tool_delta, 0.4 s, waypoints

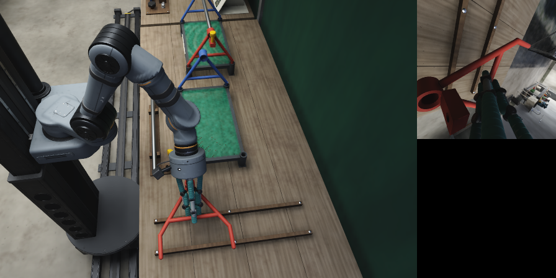R -35 832 332, 9 80 -59, 91 -30 -27, 20. Base. Camera 944, 1 81 59, 100 -1 0

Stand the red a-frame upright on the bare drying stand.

R500500500500500500480 B498456570
